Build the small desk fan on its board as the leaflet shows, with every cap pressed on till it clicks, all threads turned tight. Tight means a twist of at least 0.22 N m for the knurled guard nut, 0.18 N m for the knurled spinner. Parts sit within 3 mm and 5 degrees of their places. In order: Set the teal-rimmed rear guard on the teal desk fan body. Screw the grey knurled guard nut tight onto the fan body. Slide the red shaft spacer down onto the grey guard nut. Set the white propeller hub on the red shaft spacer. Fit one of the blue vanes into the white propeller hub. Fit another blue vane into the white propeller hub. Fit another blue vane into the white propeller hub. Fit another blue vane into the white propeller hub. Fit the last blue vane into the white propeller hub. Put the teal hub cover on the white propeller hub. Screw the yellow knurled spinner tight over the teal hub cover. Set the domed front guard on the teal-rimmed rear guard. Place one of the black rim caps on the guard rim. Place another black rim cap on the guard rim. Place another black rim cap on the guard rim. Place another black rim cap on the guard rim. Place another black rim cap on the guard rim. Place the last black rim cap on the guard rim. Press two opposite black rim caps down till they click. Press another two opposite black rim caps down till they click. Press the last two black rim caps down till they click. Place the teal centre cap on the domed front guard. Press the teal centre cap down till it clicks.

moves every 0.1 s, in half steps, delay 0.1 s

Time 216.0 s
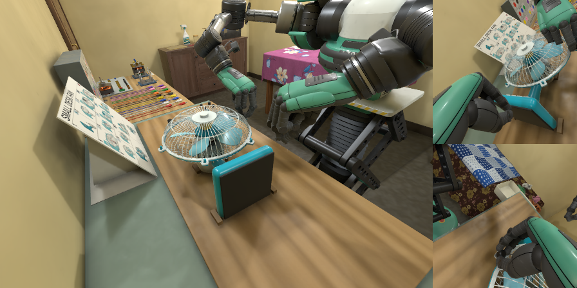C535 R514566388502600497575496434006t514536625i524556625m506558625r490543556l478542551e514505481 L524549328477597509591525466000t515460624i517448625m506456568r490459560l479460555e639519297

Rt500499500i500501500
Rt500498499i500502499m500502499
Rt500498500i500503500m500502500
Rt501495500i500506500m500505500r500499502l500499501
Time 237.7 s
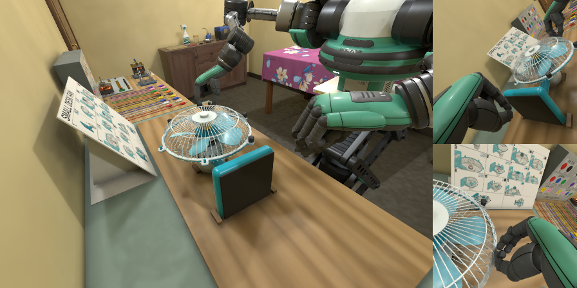C535 R485566404494598482402497518014t515532624i524559625m506562625r490543556l478542551e518504492 L530550318461591516584542465000t515460624i517448625m506456568r490459560l479460555e652520298

R497468530502500501500r500499503l500499503
R490484568504496500500r500498506l500499504
R485508603507494499500m500501501r500500504l500499503e542518590
R481524621509494500500r500500504l501498504e556526601
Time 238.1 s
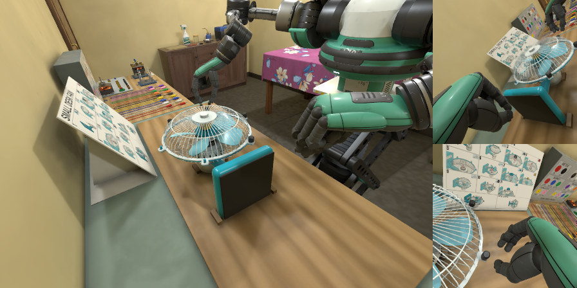C535 R484563413494599484401497516021t515529624i524565625m506565625r490541561l478541555e520504498 L531550317461591516584542465000t515460624i517448625m506456568r490459560l479460555e652520298

R481530621509494500500r500500502
R480536619507492499500r500500502l501499503
R480538619508492497500r500500502
R482538619509494500500
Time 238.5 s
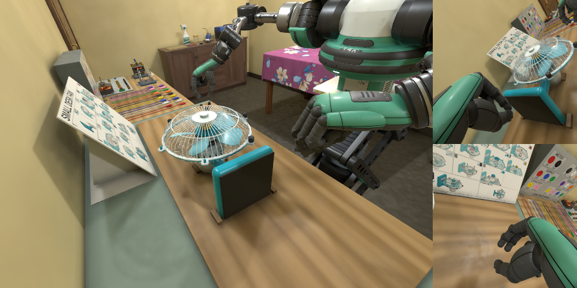C535 R480568435495599489401496512021t515529624i524565625m506565626r490541564l479539558e534511519 L530550318461591516584542465000t515460624i517448625m506456568r490459560l479460555e652519298

R482538619509494500500r500499501
R482538619509494500500
R480538619507494499500e579532539
R481540617507494499500e573530532 Lt501498499
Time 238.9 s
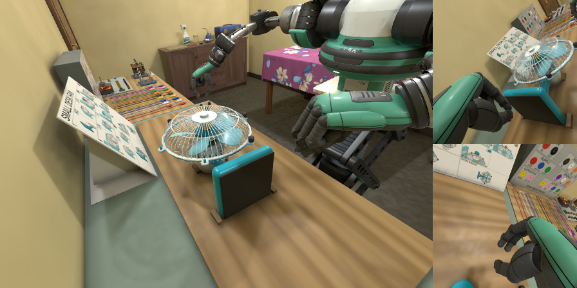C535 R477576459496600494400497506021t515529624i524565625m506565626r490540566l479538559e551519531 L531550318461591516584542465000t515460624i517448625m506456568r490459560l479460555e652519298

R483542607507494499500e559526521
R488542583506494501500e541514512
R491534553505496503500 Lt500498499
R494518526
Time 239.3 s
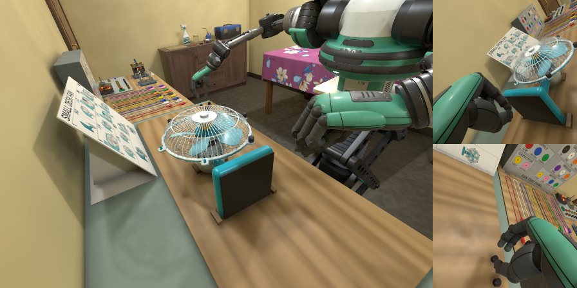C535 R473586482497600499400497501021t515529624i524565625m506565626r490540566l479538559e563524536 L530549318461591516584542465000t515460624i517448625m506456568r490459560l479460555e652520298

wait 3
Lt501497499
hold
R501500498
hold
